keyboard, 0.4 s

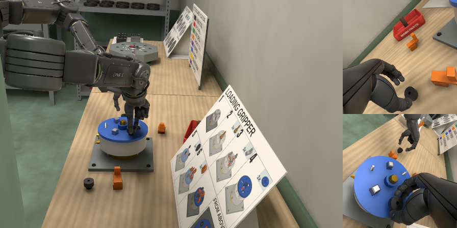R -83 466 871, -1 98 -19, 8 19 98, 28, tips 11 19 105, 20 60 105, 5 59 105, -8 34 50, -18 33 45. L -138 535 1150, 0 100 0, -100 0 -7, 34, tips 12 -16 104, 19 -62 105, 5 -63 105, -8 -34 55, -18 -33 50. Base. Camera 1447, 3 43 90, 100 -7 0

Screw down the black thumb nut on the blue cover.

R> w1 q16 x9 thumb 2 9 -2 index -1 -4 -1 middle 0 -2 -1 ring 0 0 1 little 0 0 1 L> w1
